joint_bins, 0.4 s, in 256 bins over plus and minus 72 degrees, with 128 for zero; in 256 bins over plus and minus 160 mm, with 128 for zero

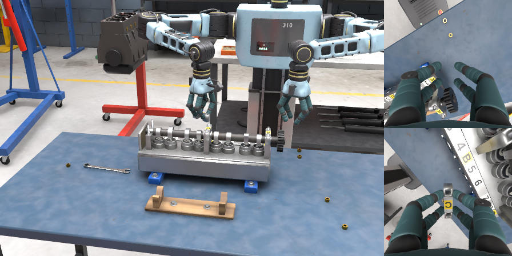R joints 101 67 -107 124 89 -82 88, 393 -245 962, 0 0 -100, 85 -53 0, 10, tips 19 -13 130, 19 14 131, -19 14 131, -19 -13 131. L joints 97 32 -99 109 -87 82 140, 422 71 980, 2 -1 -100, 44 90 0, 22, tips 19 19 131, 19 -19 131, -19 -19 131, -19 20 131. Torso joints 723. Base. Camera 1728 -16 1516, -89 -18 -41, -19 98 -1

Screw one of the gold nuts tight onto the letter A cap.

129 128 133 111 132 122 62 0 128 128 128 128 128 128 128 128 128 128 128 128 116 133 116 134 110 115 120 51 128 128 128 128 128 128 128 128 128 128 128 128 127 128 128 128
